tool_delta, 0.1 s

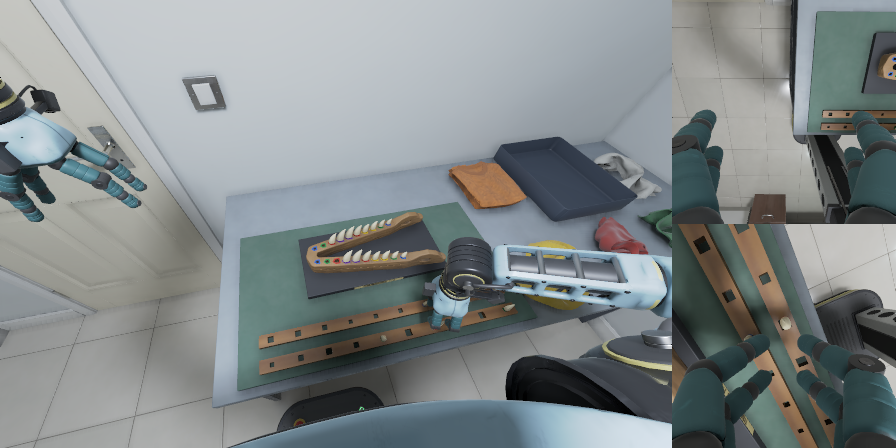R 241 587 199, 10 99 -2, -19 0 -98, 23, tips 19 -20 131, 19 19 131, -19 20 131, -19 -20 131. L -381 282 269, 0 100 0, 98 0 21, 112, tips 19 66 131, 19 -66 131, -19 -66 131, -19 66 131. Base. Head -12 52. Camera 712, 0 79 61, 100 0 0

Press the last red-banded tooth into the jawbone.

R500505506501484470501i500500500m500499500r500500500 L500500500500500500500
